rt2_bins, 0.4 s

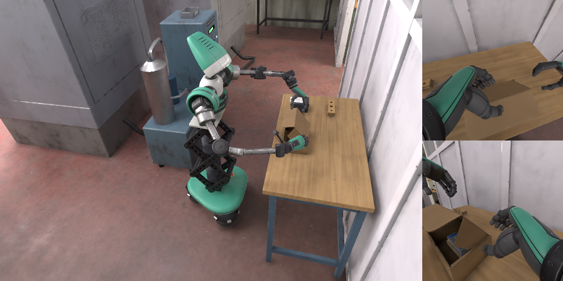R 608 -185 168, 2 78 -63, 85 32 42, 50, tips 15 15 125, 21 79 126, 4 79 125, -12 80 122, -28 82 109. L 585 19 262, -11 -53 -84, -99 -3 14, 56, tips 15 -11 124, 21 -82 125, 4 -82 125, -12 -83 121, -27 -85 109. Base. Camera 610 -1593 1302, -29 72 -63, 95 30 -9

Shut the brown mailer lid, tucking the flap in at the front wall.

0 128 128 128 128 128 128 121 128 128 128 128 128 128 128 128 128 128 128 128 128 128 128 114 129 92 128 112 126 106 128 128 128 128 128 128 128 128 128 128 128 128 128 128 128 128 128 128
